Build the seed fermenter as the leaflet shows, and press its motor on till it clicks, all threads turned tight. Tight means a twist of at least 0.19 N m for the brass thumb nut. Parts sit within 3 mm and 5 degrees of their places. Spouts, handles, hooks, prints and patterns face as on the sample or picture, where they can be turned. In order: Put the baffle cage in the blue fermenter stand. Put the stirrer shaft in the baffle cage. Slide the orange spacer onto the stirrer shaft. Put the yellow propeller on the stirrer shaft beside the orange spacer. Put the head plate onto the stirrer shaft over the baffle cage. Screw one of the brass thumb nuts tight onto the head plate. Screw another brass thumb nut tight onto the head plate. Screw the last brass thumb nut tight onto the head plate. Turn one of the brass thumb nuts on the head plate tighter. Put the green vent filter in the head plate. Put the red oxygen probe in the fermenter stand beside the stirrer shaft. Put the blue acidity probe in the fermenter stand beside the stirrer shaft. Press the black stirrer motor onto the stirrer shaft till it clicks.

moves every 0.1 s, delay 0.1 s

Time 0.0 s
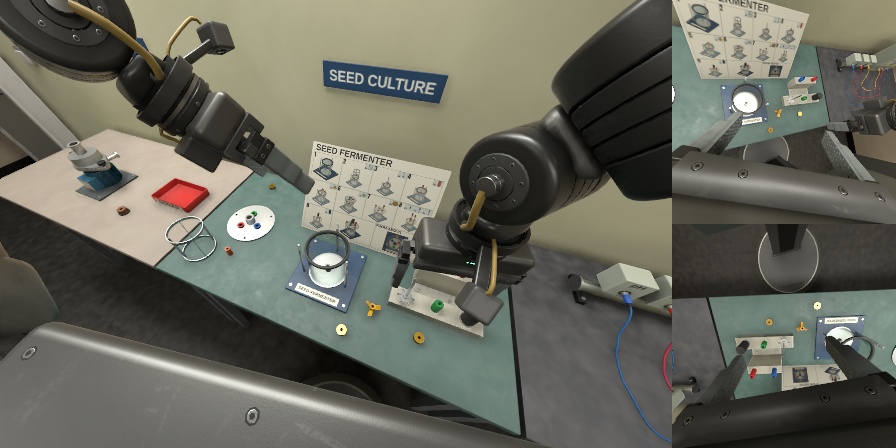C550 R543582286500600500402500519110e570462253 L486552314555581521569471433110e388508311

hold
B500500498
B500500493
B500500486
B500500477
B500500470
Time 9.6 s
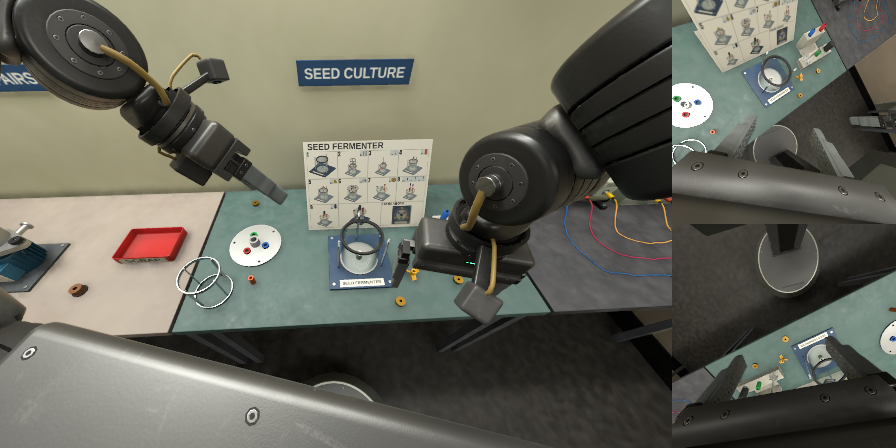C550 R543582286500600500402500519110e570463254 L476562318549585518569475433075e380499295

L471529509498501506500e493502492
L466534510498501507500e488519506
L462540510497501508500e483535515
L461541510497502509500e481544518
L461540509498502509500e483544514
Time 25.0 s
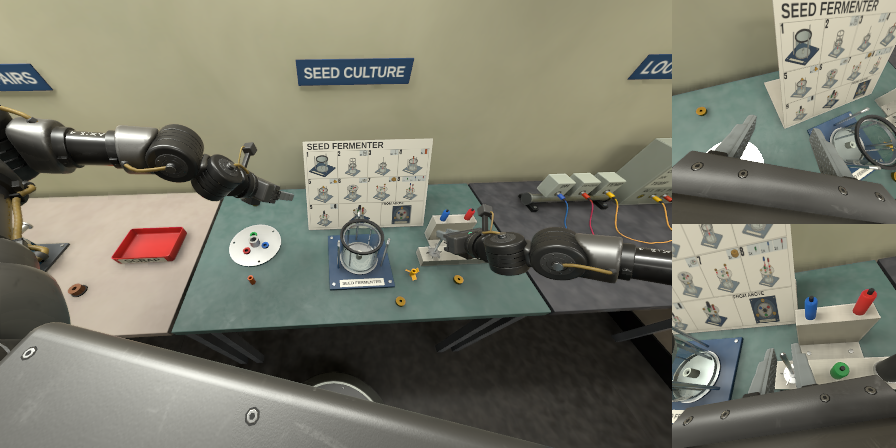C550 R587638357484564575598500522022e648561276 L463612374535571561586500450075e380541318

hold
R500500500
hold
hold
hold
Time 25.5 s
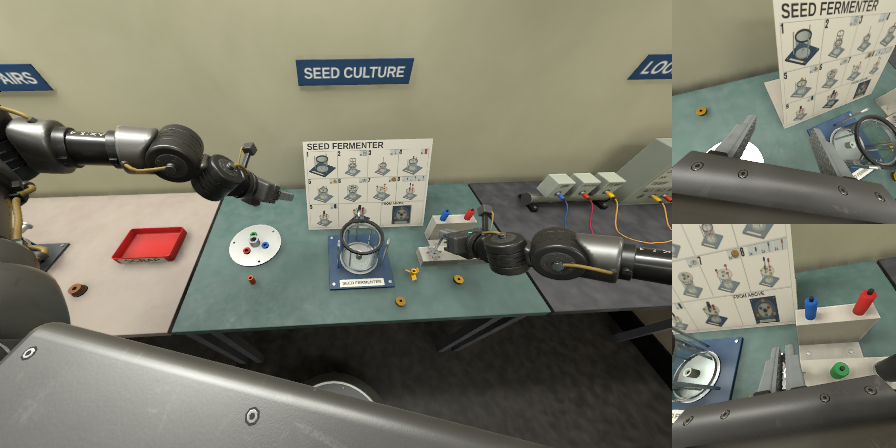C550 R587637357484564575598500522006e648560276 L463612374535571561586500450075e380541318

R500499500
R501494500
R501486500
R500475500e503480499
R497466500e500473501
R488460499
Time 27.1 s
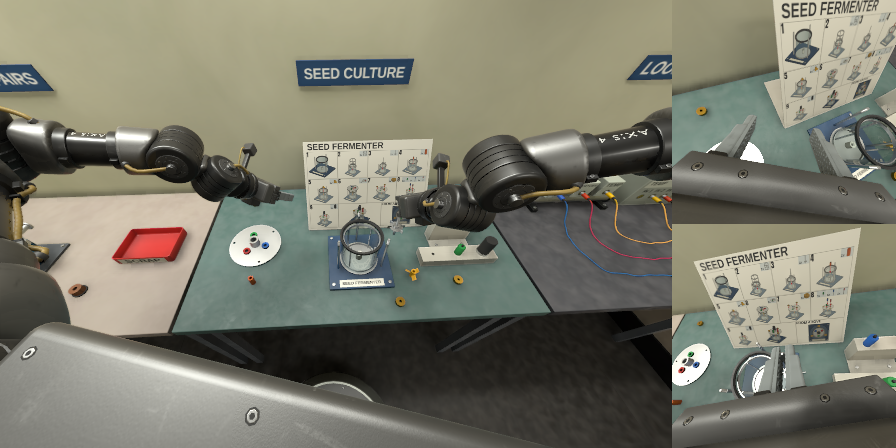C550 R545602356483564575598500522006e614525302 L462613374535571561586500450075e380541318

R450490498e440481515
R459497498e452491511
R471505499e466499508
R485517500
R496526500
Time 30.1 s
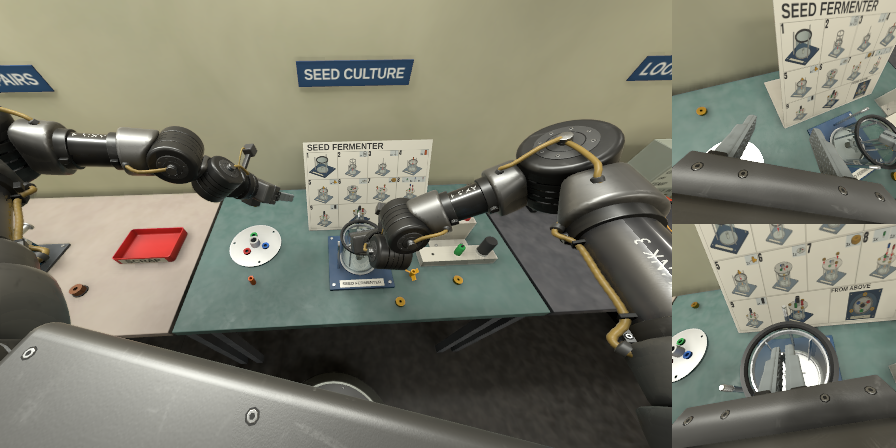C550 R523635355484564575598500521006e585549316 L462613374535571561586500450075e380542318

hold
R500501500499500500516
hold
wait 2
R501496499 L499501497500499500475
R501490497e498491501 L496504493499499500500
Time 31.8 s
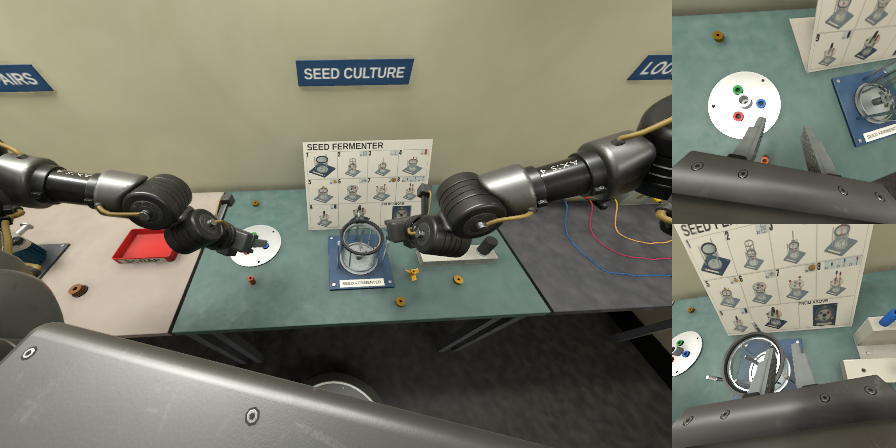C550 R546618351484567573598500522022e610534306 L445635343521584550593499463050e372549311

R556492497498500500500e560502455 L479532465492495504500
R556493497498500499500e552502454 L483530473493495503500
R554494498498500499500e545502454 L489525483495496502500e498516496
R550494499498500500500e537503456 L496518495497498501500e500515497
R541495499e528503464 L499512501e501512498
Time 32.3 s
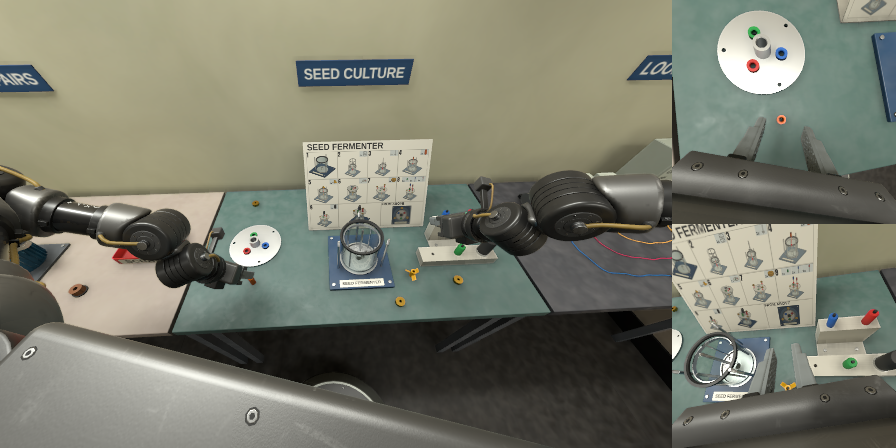C550 R575614350484569570598500522022e640535284 L436650327512591540596500472050e369559308

R529497499499500500500
R515499499
hold
hold
hold
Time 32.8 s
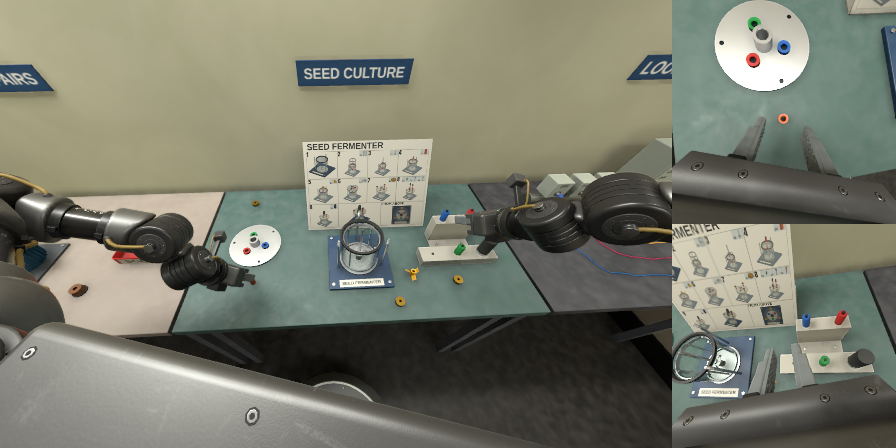C550 R588613349484570569597500522022e649536272 L435653327511591539596500473050e369561307

hold
L501504501500500500481
L502510503
L502516504
L502518506
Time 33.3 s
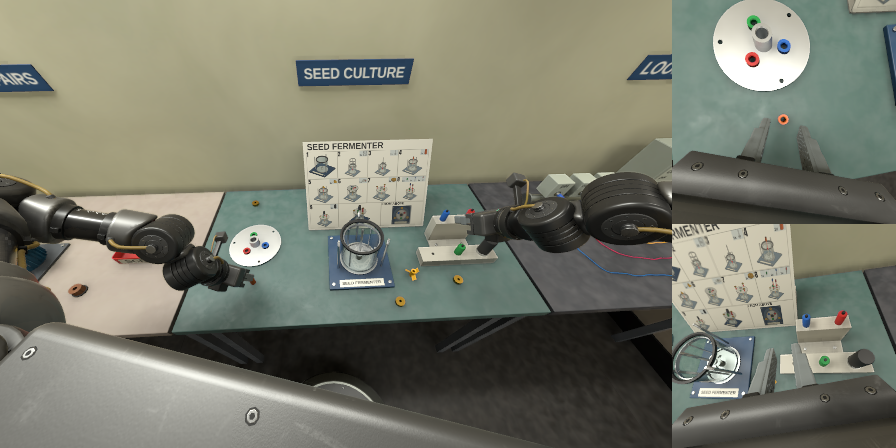C550 R588613350484570569598500522022e649536272 L436655328511591539596500473031e370563307

L502518506
L502516505
L501513504
L501510503
L501506502500500500500
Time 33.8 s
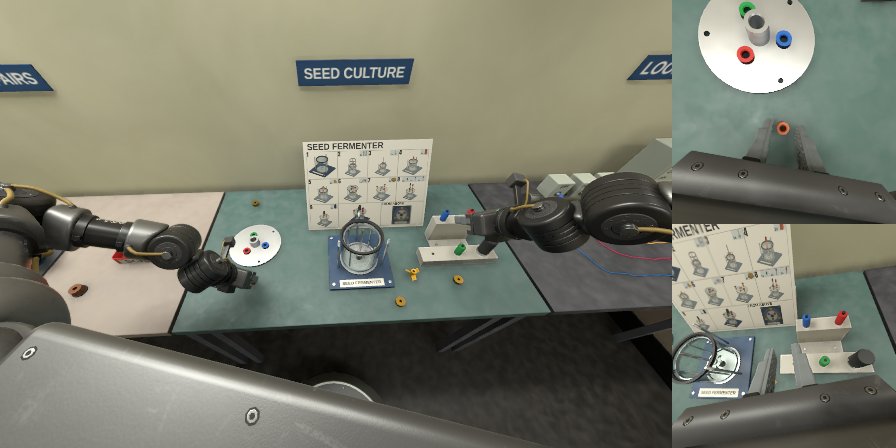C550 R588613350484571569598500522022e649536272 L437664331511591539596500473031e371568307

hold
L500500500
L500500499500500500469
hold
hold
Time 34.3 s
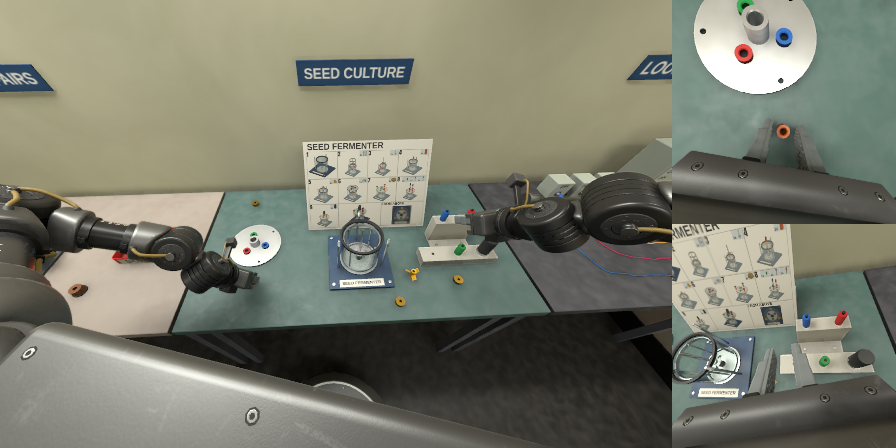C550 R588613350484570569598500522022e649536272 L437665331511591539596500473028e371569308

hold
L500499500
L500493500
L501485501
L508474504500502500500
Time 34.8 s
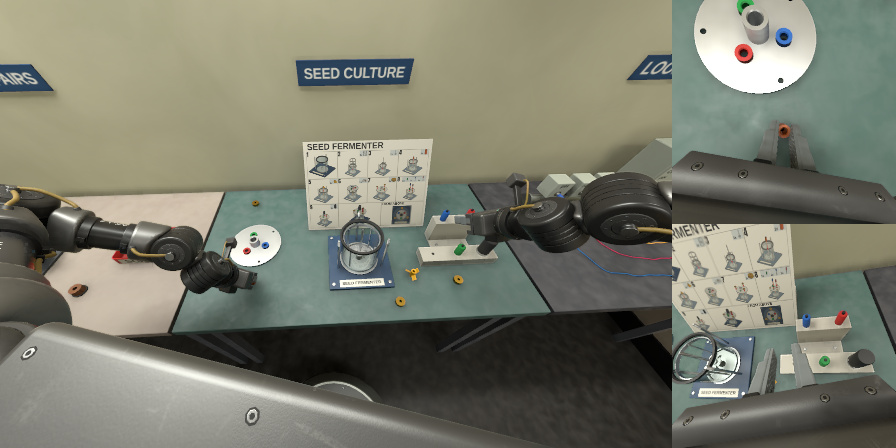C550 R588613349484571569598500522022e649536272 L437664331511591539596500473015e371569308

L516465509500504500500
L527463515500505501500e530471534
L536467521499505501500e541470540
L543472525499505501500e548471541
L546475526500505500500
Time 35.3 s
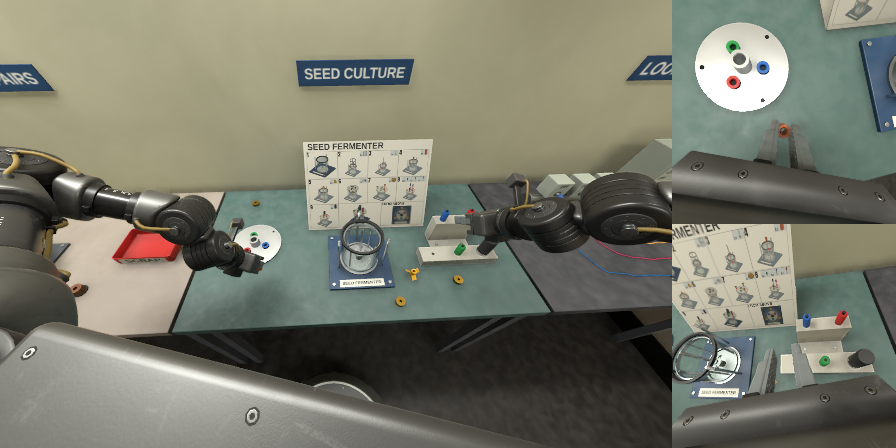C550 R588613350484570569598500522022e649536272 L449647338514591538594500465015e386554323

L546479525500505500500
L547480525500505500500
L548480523500505500500
L548480522501505500500
L549480518500505500500
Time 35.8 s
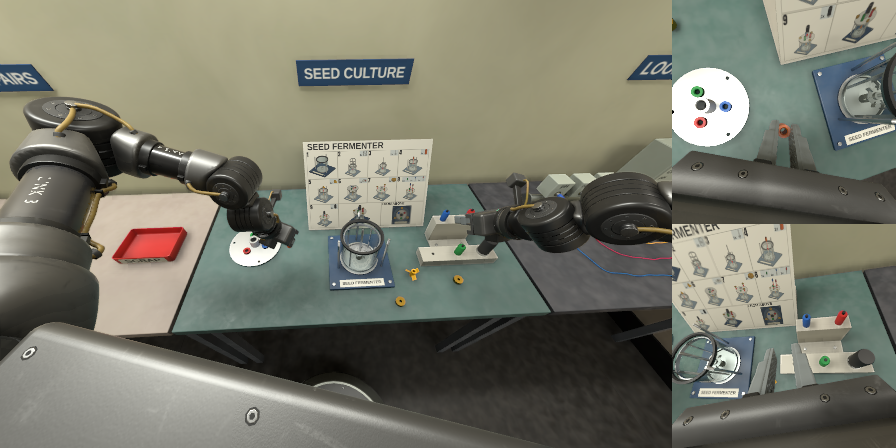C550 R588613350484571569598500522022e649536272 L471637350517592537591500458015e405547334

L550478515500505500500e544481511
L551476510500505500500
L551475506501505500500
L551475499501504499500
L550475494500504499500
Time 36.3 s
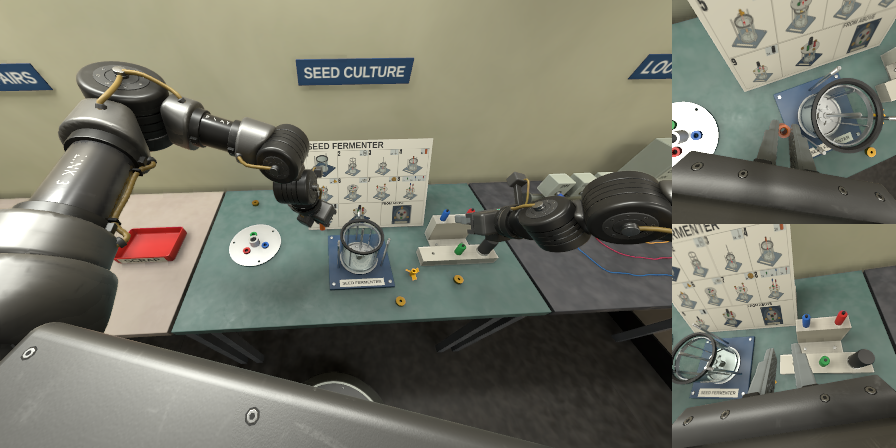C550 R588612350484570569598500522022e649536272 L497625357520592535587501450015e428538340

R500500500 L549477491500505500500
L547480491500505500500e542485497
L538491492500505500500e534492497
L526502494500504500500
L513511497
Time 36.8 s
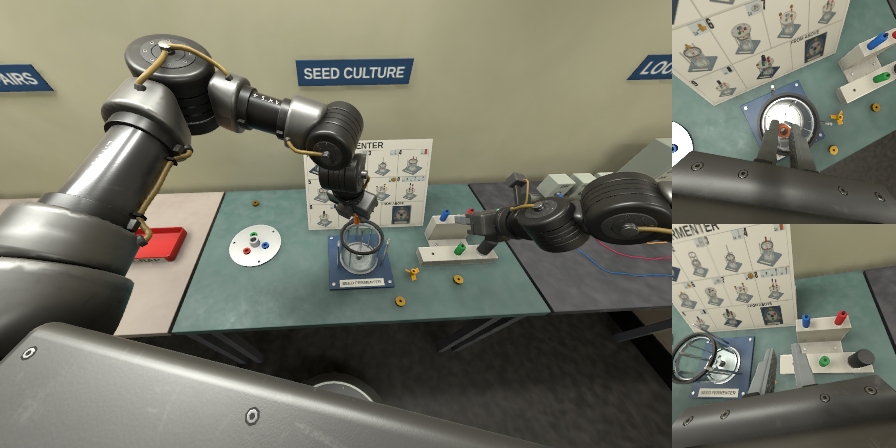C550 R588613350484570569598500522022e649536272 L521616354523592533582501443015e449531339

L503513499500501499500
L499509500
hold
hold
hold
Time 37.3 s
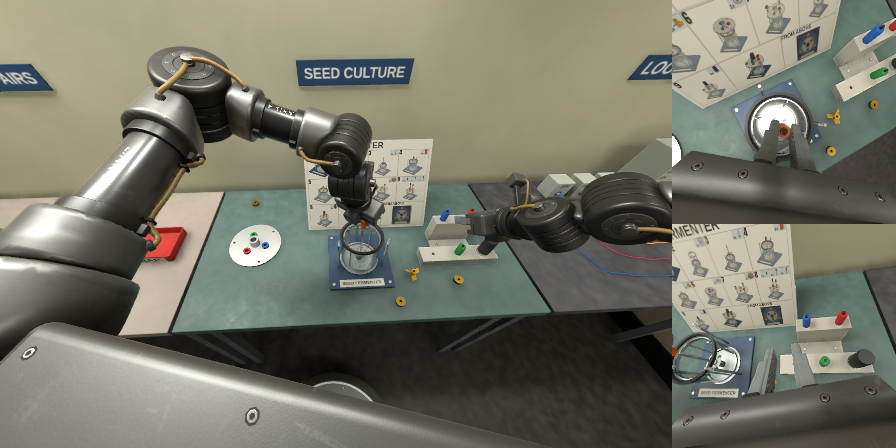C550 R588613350484571569598500522022e649536272 L525620353524591533581500441015e452534339

hold
L499503501
L499506501
L499508501
L500509500
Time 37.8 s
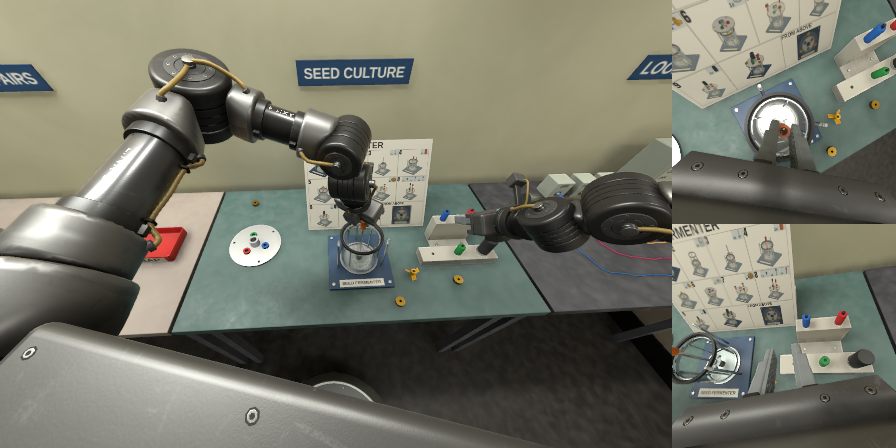C550 R588613350484571569598500522022e649536272 L524621353524591533581500441015e452536340

L500512500
L500516499
L499521500
L499526500
L500528500
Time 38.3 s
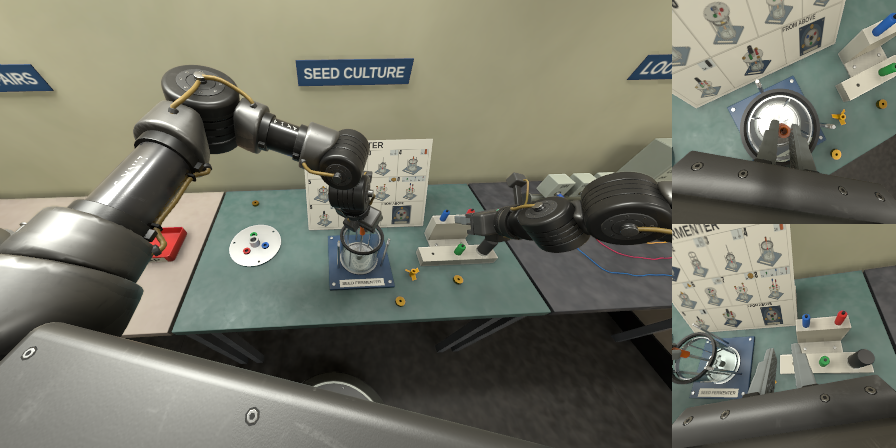C550 R588613350484570569598500522022e649536272 L524628353524591533581500441015e453541341

L500529500
L500528500
L499528500e503517500
L500525499e504514499
L500520499e503513499
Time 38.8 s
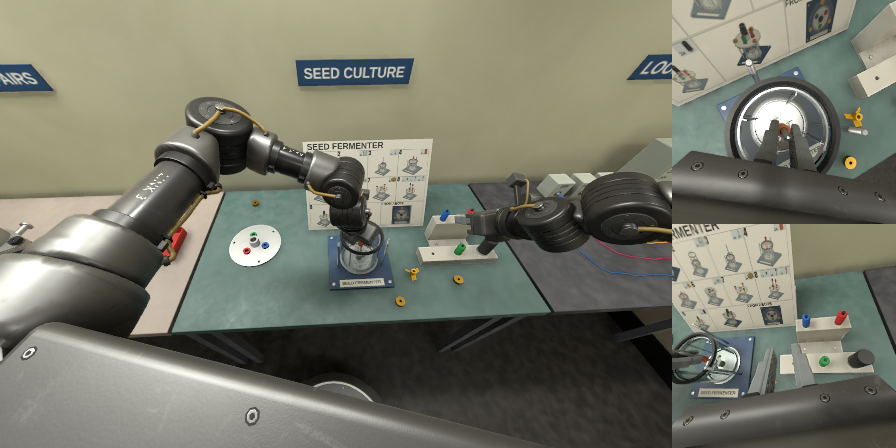C550 R588612350484570569598500522022e649536272 L524644353524591533581500441015e454553341

L500513500e500511500
L499510500
hold
hold
hold
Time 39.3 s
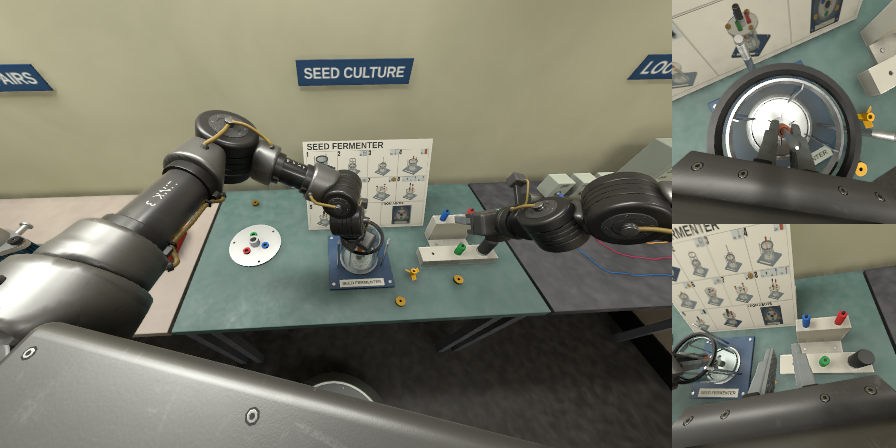C550 R588612350484570569598500522022e649536272 L524650353524591533581500441015e454556341

L500501500500500501516
hold
hold
hold
R499500499500500500528 L500499500
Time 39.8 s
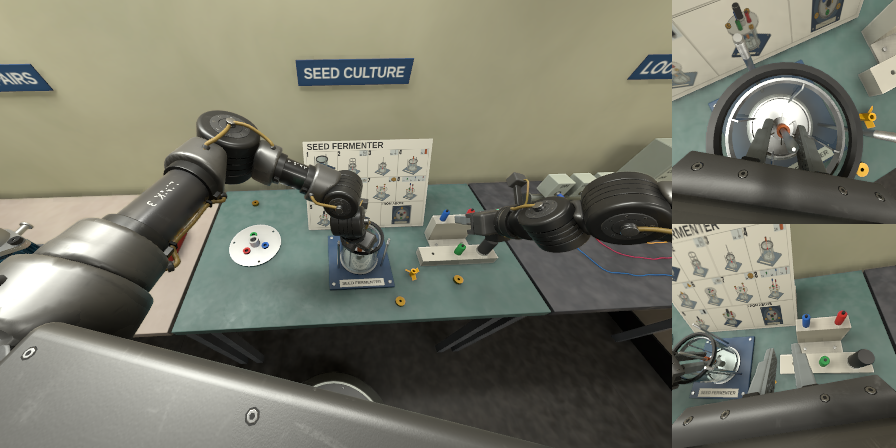C550 R588613350484571569598500522022e649536272 L524650353523591533581500441031e455557341

R498505497500499500500 L500493499
R495512493500497500500 L500486499
R491524486501494500500 L500474500
R486534480501492500500 L500465500
R483543476501491501500e507537495 L500459500
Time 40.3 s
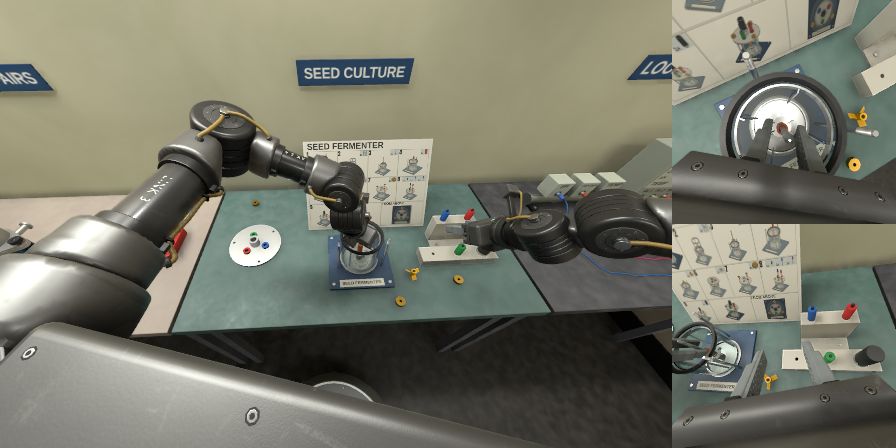C550 R586620346480570568596500528050e650541271 L524643353523591533581500441031e455553341

R481546475502490501500e506541493 L499459500500500500500
R480549475502489501500e505545491 L497466501501500499500
R480549477502489501500 L494475502502499499500
R482546483502489501500e499545491 L483481507503499498500
R483542488502490501500e496542493 L470484512505498497500
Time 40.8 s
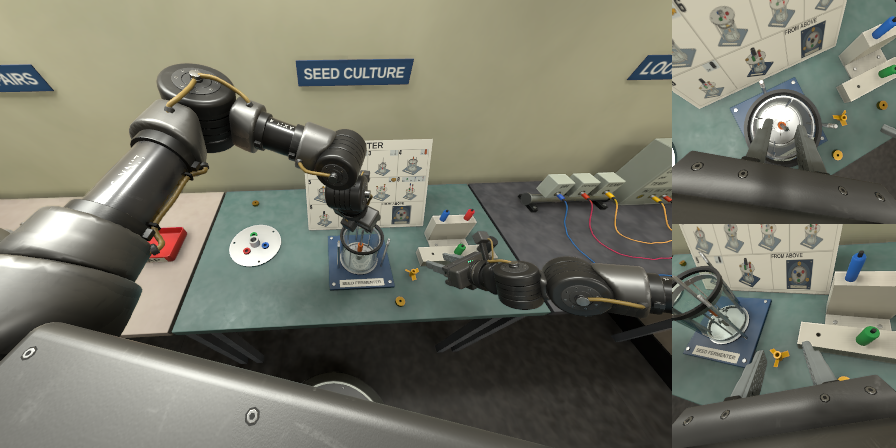C550 R575647333466568565588500547050e652567268 L521624355525590536581501442031e448538341

R487529497501494501500 L458486515506498496500
R491517503 L452487516507498495500
R495508504500499500500 L449489517507498495500e437498493
L449491517507498495500
L451491517506498495500
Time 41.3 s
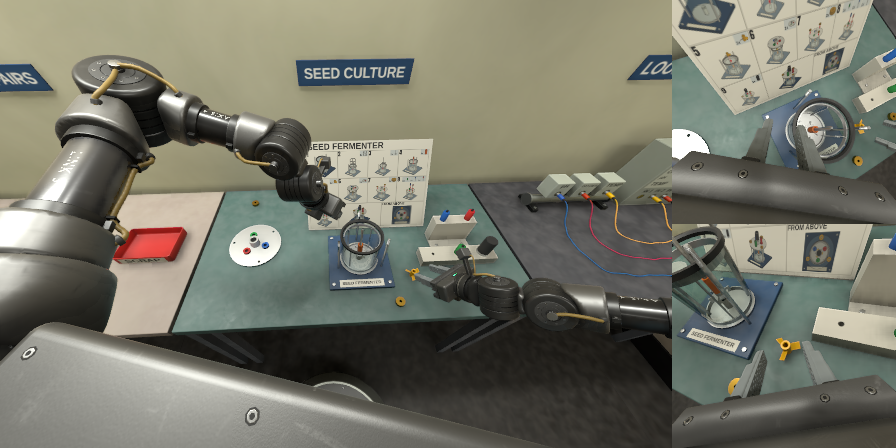C550 R571655333462567563586500552050e650575268 L500619361530584546583501445031e426536339

L450491517506497496500
L449492518507497496500
L449493518507498495500e439512471
L454494516506498496500
L460493513505498496500
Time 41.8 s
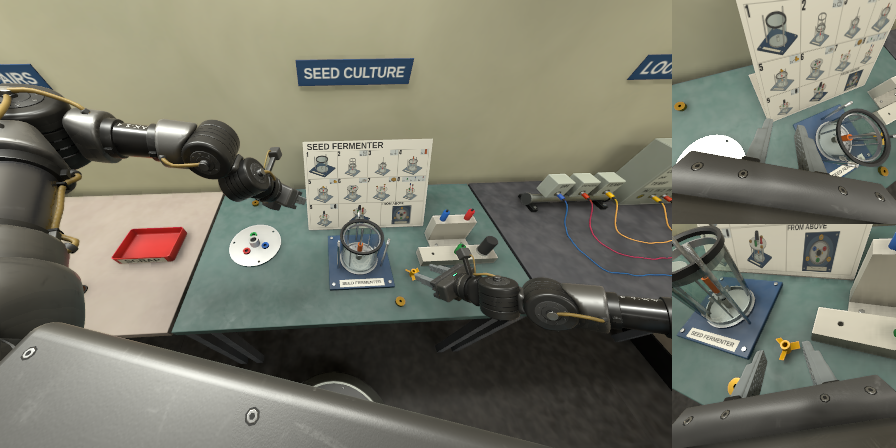C550 R571655333462567563586500552050e650575268 L472614371534574558586500449031e389542324

L472495509504499497500
L482497507
L491499504502500500500
hold
hold
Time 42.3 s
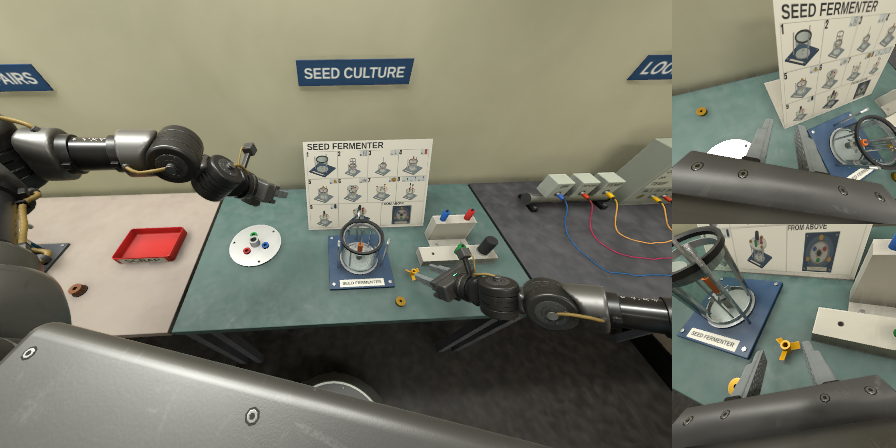C550 R571655333462567563586500552050e650575268 L462613374535571561586500450031e379545317

hold
R499504502500500500481
R497509505
R494513508501500500500
R493515509
R494515509
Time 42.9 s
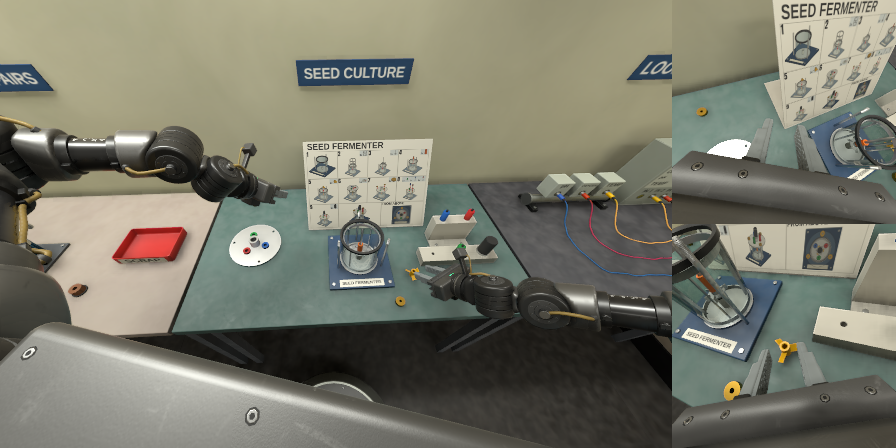C550 R570659335462567564586500552031e648577270 L462613374535571561586501450031e379546317

R495513509
R496511508
R496509506
hold
R499501501
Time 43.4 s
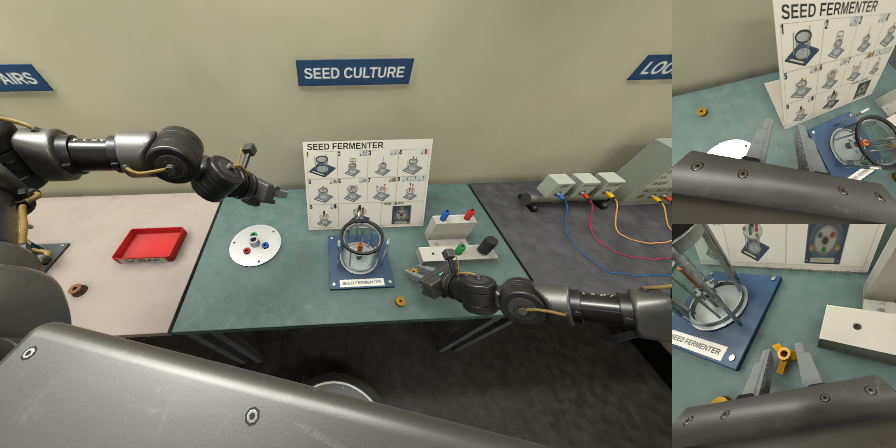C550 R567666339462567564586500552031e643583274 L462613374535571561586501450031e379546317

hold
R500500500500500501469
hold
R500500500500500500500
hold
hold
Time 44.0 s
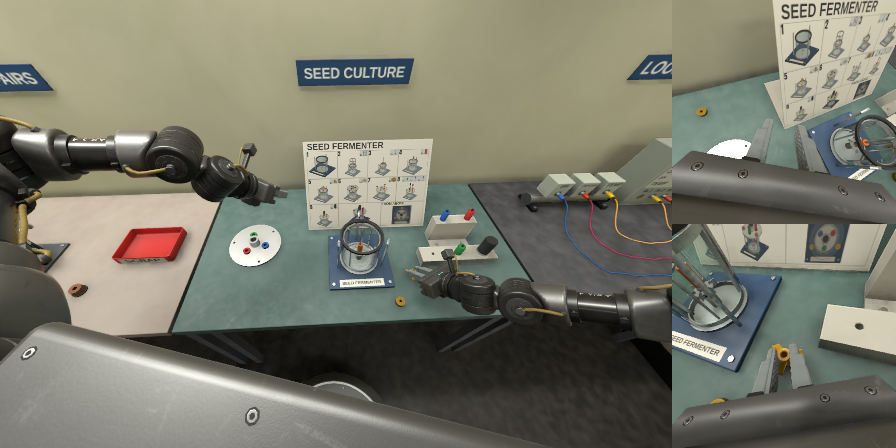C550 R567666339461567564586500552015e643583274 L462613374535571561586501450031e379546317

hold
R500496500
R500491500
R501480500500502500500
R500468500500504500500e506479502
R499458501500506500500
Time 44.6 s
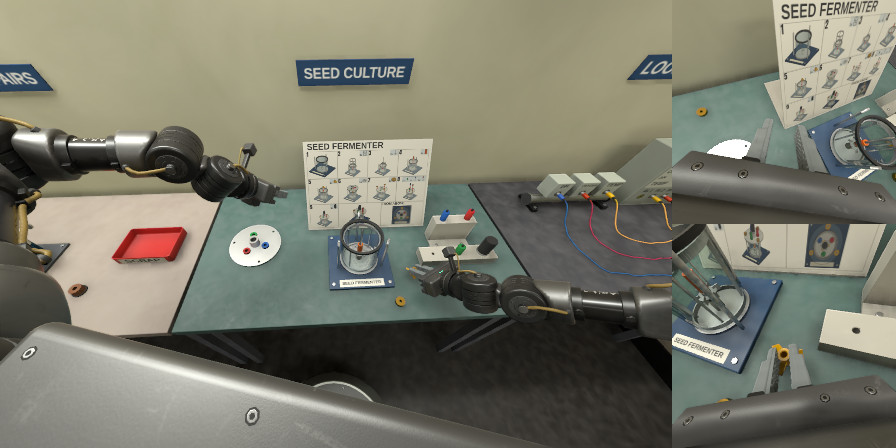C550 R567662339462566564586500551015e644580274 L462613374535571561586501450031e379546317

R496450502500507500500
R493448503500508500500
R489446505499509500500e492458523
R483450506499510500500e479452536
R476453508499510499500e462444548
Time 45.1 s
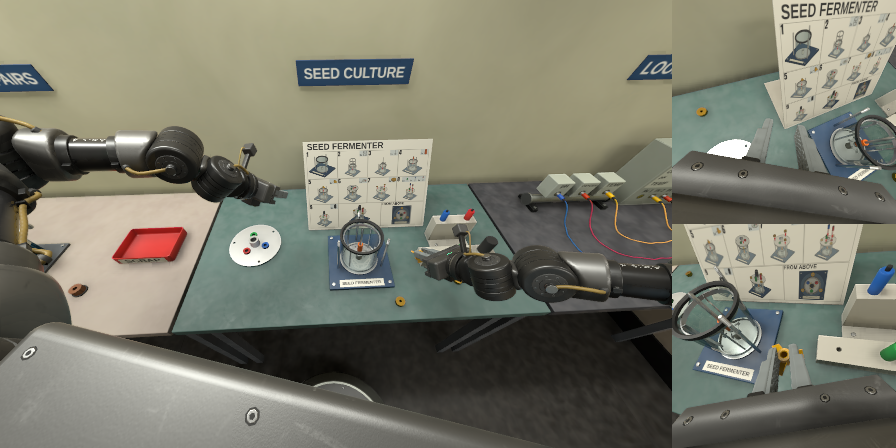C550 R564637340470566569592501539015e645564279 L462613374535571561586501450031e379546317

R469459511500510499500e442438557
R463467514500510499500e423436557
R458475515500510499500e408442552
R453482516500509499500e402453542
R451490516500509499500
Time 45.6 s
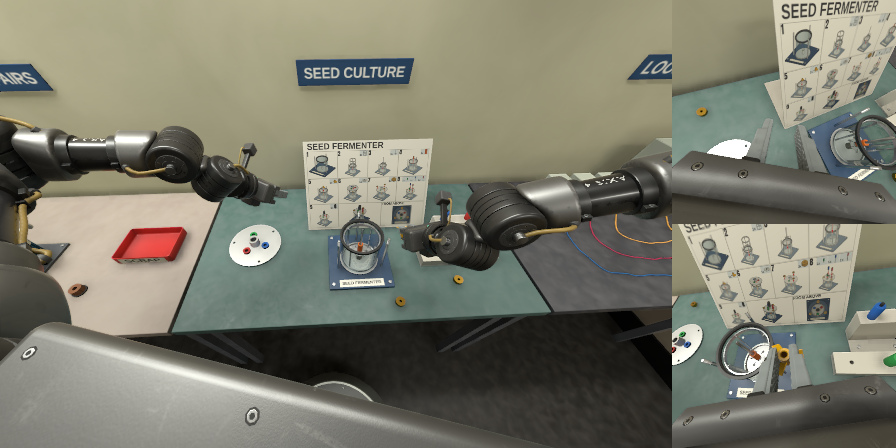C550 R548617346482566573597501524015e615535304 L463613374535571561586501450031e379545317

R450495515499509500500
R456501513500509500500
R468508510500507500500
R481513506500505500500
R493514502
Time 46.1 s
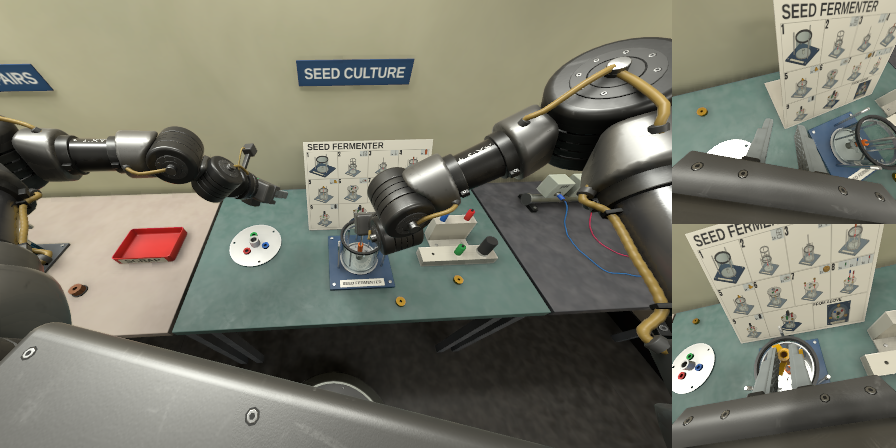C550 R526616353493567574600500509015e576528314 L463613374535571561586500450031e379546317

R500512500
hold
hold
hold
hold
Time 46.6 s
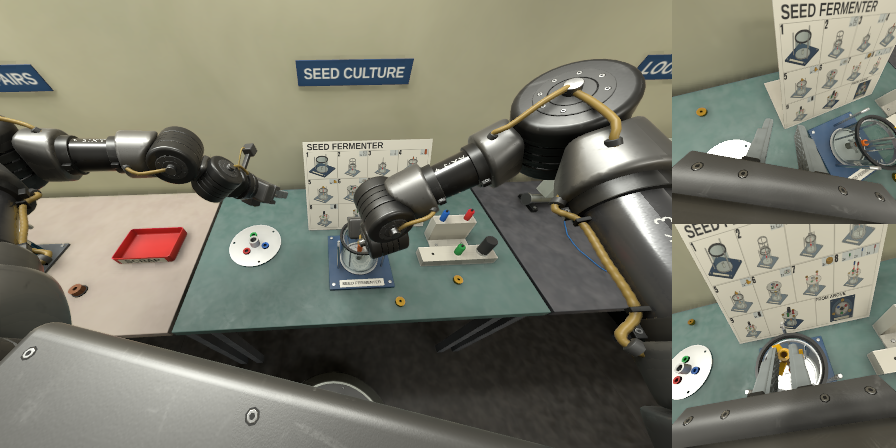C550 R524620353495567574600500507015e572533315 L462613374535571561586501450031e379546317

hold
R500503500
R500506500501501499500
R499508500
R499508501
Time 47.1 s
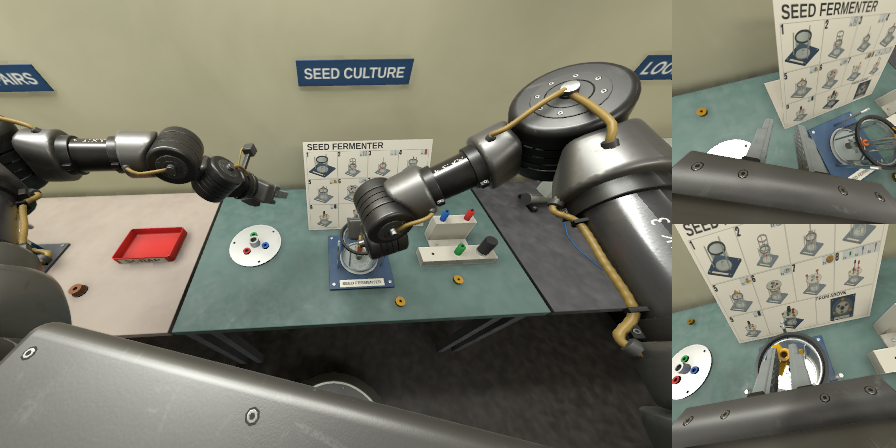C550 R524622353495567575600500506015e571534315 L462613374535571561586501450031e379546317

R500509501e498505501
R501512500
R501518499
R500524499
R500527500e505530503
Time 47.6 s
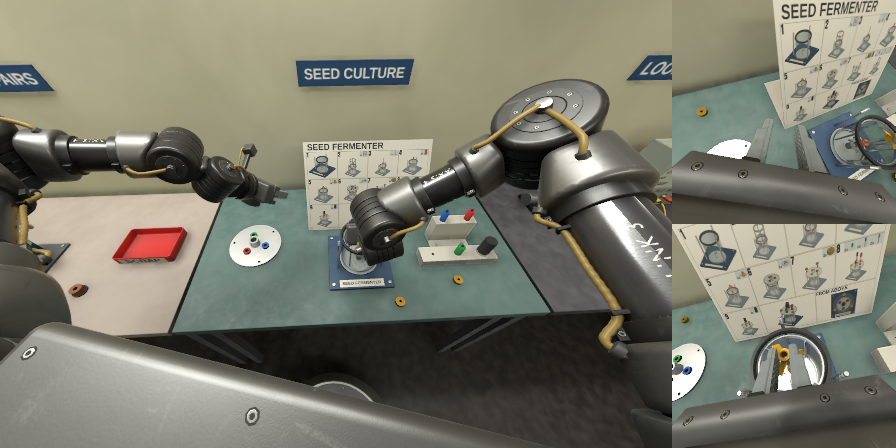C550 R524628354496566575600499506015e569538316 L462613374535571561586501450031e379546317

R500526500e509533502
R501523500e508528502
R501519500e503518500
R500513500e501511500
R499507499
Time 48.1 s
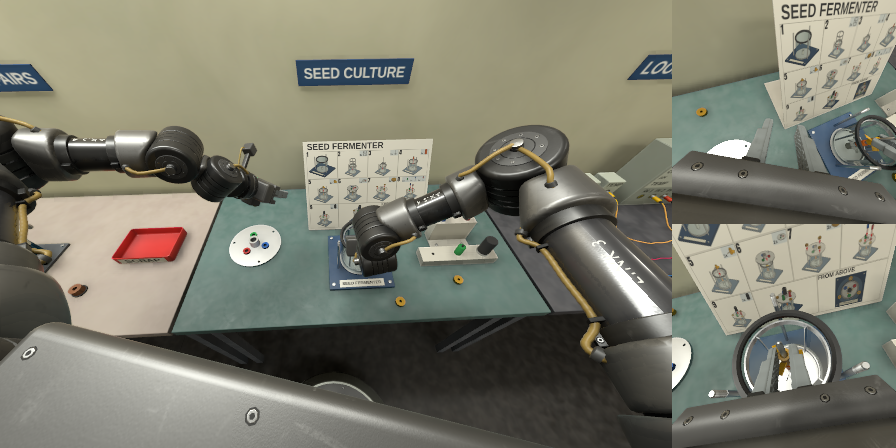C550 R524641354496566575600499506015e571553317 L462613374535571561586501450031e379546317

R500503499
hold
hold
hold
R500501500499500500516
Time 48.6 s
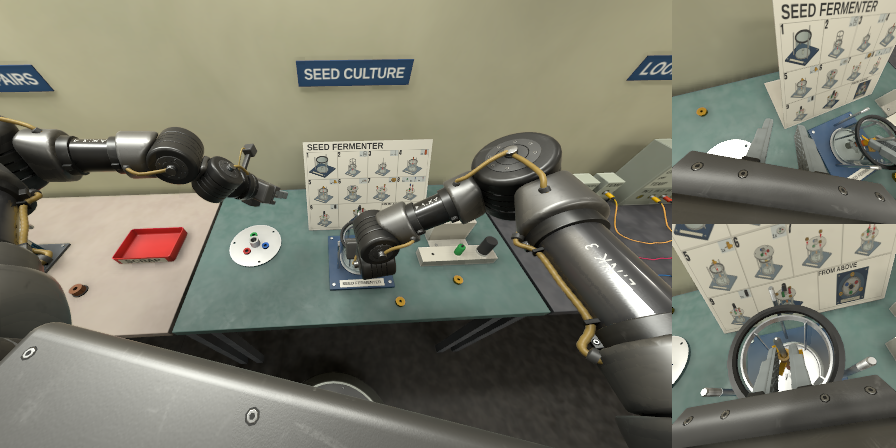C550 R524642354496566575600499506015e571554317 L462613374535571561586501450031e379546317

hold
R500501500500500500500
hold
R501496500 L499502499499500500531
R501490500 L495506499497501501500
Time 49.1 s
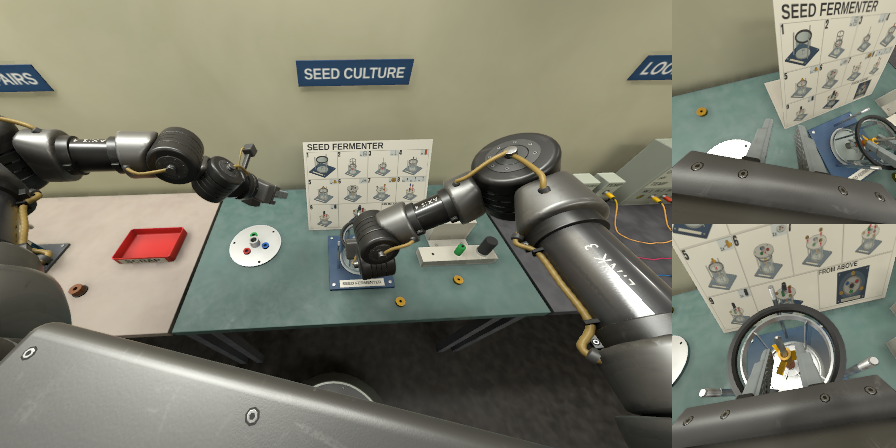C550 R524642353496566575600499506031e571553317 L462613374535571561586500450031e379546317

R500480500 L489513498494502504500
R499468500 L483522497491503507500
R500462500 L477528496489504509500
R501465500e501469497 L473533495487505511500
R508473499500499500500 L472534495486505511500
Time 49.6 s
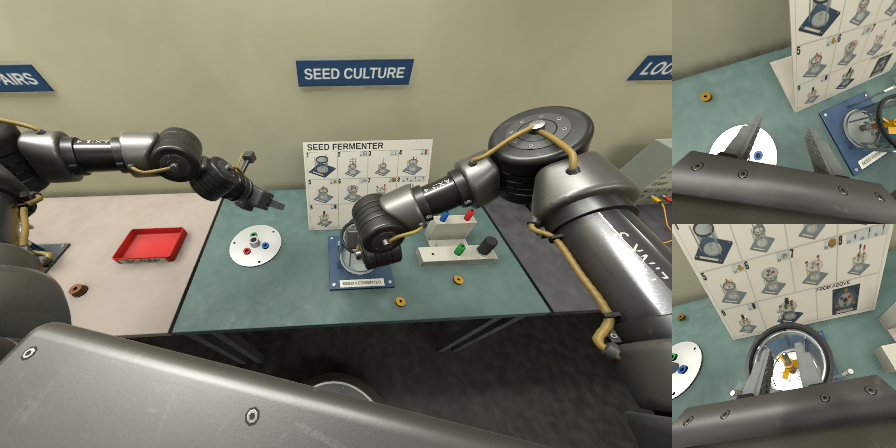C550 R524629354496566575600499506031e572545317 L454623373530582549584502445062e378547317

R519480499499498500500 L473535495486505511500e509501508
R534485498498497500500 L473535494486505512500e513501511
R546487497498497500500 L474535494486505512500e516503513
R553489496499496500500 L475534494485505511500
R555489496499496500500 L474534495486505511500
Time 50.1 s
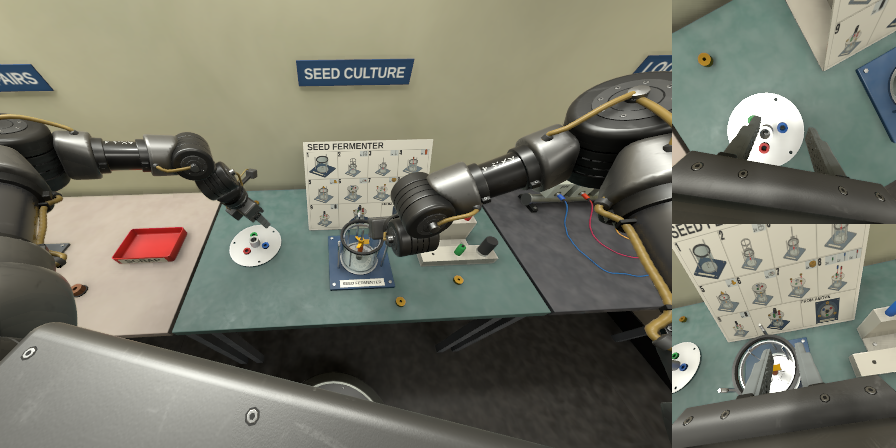C550 R542619352492568573599499511031e597534311 L439643369514597521577502436062e385549322

R555491496499496500500 L476533495487505511500
R555492496498496500500 L479532495487505511500
R555493496498496500500e572508451 L486527497490503508500
R555493496499496500500e564508447 L493520498495502505500
R552494496499496500500e555508446 L498512498498501502500
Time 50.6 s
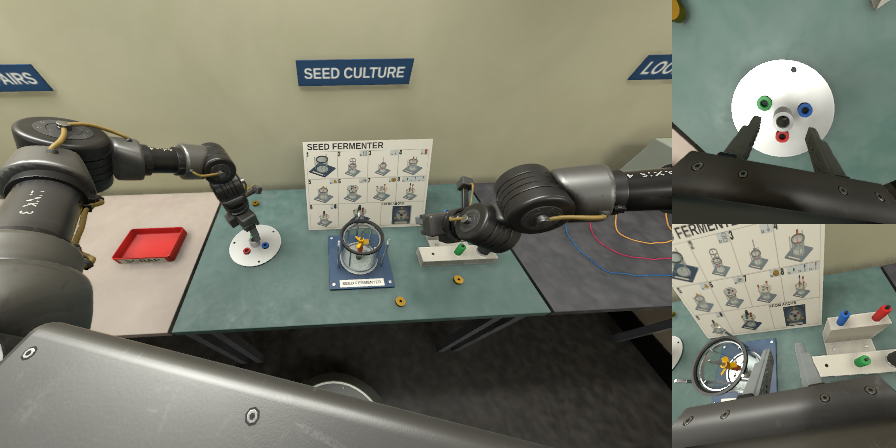C550 R570614351488570571598500518031e635537289 L430658367500600501572500431062e395554329

R548494496499496500500e544507450
R539495497499497500500 L499501500
R528497498
R515499499
hold
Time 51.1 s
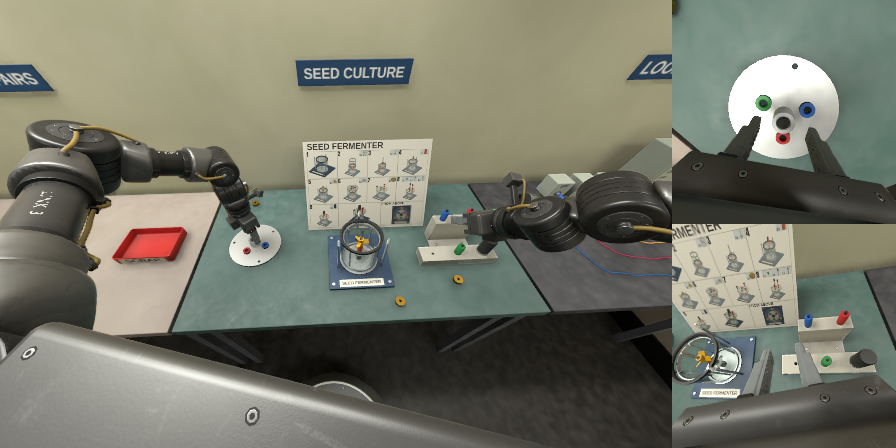C550 R588612350484570569598500522031e649539273 L430659368500600500572500430062e396555330

hold
hold
R500500500
L501502500500500500486
L501506500
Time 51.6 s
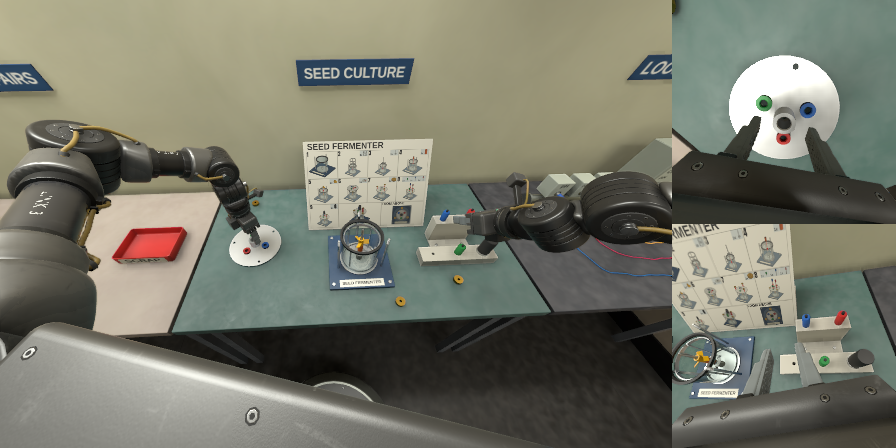C550 R588613350485571569598500522031e650540272 L430660368500600500572500430062e396555330

L500510500
L500514499
L500514499500499500500
L500512500
L500508500
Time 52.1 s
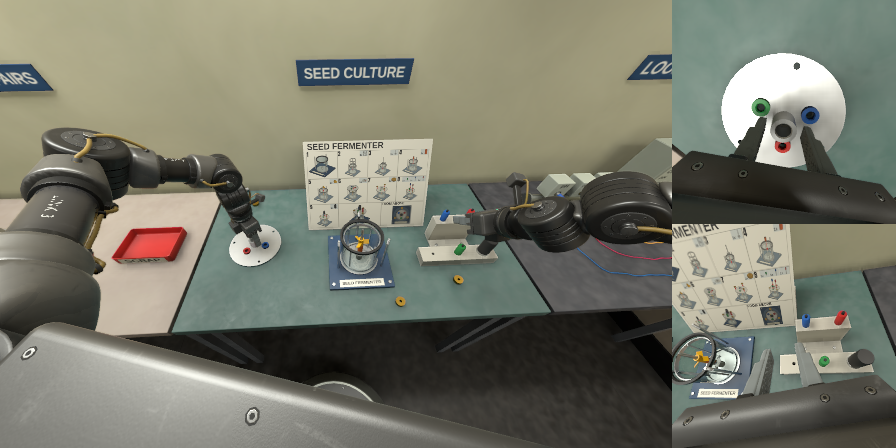C550 R588613350485571569598500522031e650540272 L430665367500600500572500431048e397559330

hold
hold
L500500500500500500460
L500500500500500500460
L500500500500500500460
L500500500500500500460
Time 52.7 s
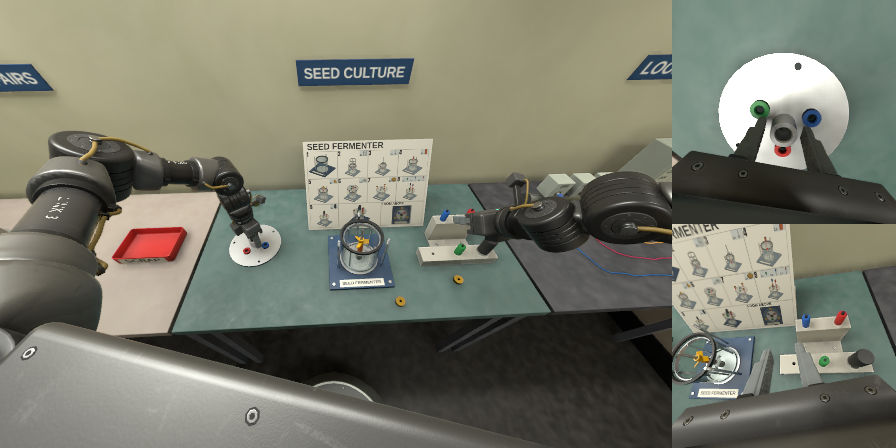C550 R588613350485571569598500522031e650540272 L430667367500600500572500431044e398560330

L500500500500500500468
hold
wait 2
L500494500
L500487500500498500500
L502476500500491500500
